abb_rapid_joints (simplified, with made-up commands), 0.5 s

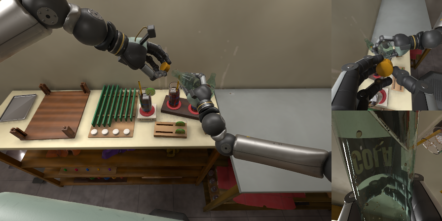R joints 53 35 -96 107 53 -32 -95, 655 -19 286, 93 37 6, -21 64 -74, 0, tips 0 -7 141, 23 -1 142, 0 5 145, -23 -1 141. L joints 86 56 -68 118 -59 7 162, 552 82 394, 33 -67 -67, -94 -20 -26, 24, tips 0 17 144, 23 -15 146, 0 -25 146, -23 6 140. Torso joints 863. Base. Head 8 52. Camera 130 12 723, 61 9 -79, 14 -99 0
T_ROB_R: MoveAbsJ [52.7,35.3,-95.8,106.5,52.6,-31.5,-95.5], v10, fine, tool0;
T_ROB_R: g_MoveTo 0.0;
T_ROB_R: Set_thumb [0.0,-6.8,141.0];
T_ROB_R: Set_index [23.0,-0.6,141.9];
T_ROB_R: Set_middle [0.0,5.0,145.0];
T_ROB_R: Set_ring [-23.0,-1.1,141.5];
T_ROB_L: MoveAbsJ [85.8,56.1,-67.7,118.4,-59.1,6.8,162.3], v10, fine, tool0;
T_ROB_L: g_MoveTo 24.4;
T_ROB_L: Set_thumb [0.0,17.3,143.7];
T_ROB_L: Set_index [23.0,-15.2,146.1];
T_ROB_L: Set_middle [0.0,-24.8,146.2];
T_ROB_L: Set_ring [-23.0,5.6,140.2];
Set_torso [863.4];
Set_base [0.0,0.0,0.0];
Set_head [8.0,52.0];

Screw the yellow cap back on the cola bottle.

T_ROB_R: MoveAbsJ [52.8,35.5,-95.9,107.0,52.6,-31.9,-96.0], v10, fine, tool0;
T_ROB_R: Set_thumb [0.0,16.3,126.7];
T_ROB_R: Set_index [23.0,-8.6,138.6];
T_ROB_R: Set_middle [0.0,-9.0,138.1];
T_ROB_R: Set_ring [-23.0,-8.4,138.5];
T_ROB_L: MoveAbsJ [83.7,52.7,-69.1,117.0,-57.2,2.4,161.7], v80, fine, tool0;
T_ROB_L: g_MoveTo 9.8;
T_ROB_L: Set_thumb [0.0,0.3,136.7];
T_ROB_L: Set_index [23.0,-2.2,141.1];
T_ROB_L: Set_middle [0.0,-6.8,140.2];
T_ROB_L: Set_ring [-23.0,2.6,141.2];
Set_head [8.2,52.0];
